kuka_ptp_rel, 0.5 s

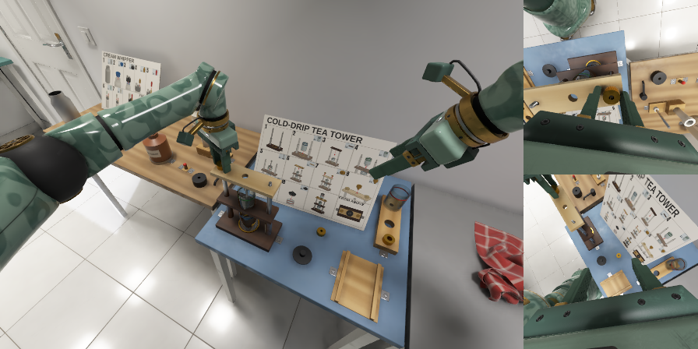R joints 102 77 -85 131 -112 82 -8, 413 -261 389, 39 32 -86, 64 -77 1, 73. L joints 84 11 -78 61 -142 115 138, 566 71 263, 0 0 -100, 80 61 0, 35. Torso joints 406. Base. Head -4 45. Camera 125 -6 665, 70 -5 -71, -7 -100 0

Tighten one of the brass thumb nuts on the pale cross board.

R: PTP_REL {A1 0.08, A2 -0.02, A3 0.05, A4 -0.02, A5 0.05, A6 0.10, A7 -0.03}
L: PTP_REL {A1 -6.12, A2 -2.25, A3 12.63, A4 -0.26, A5 -17.65, A6 10.12, A7 31.70}
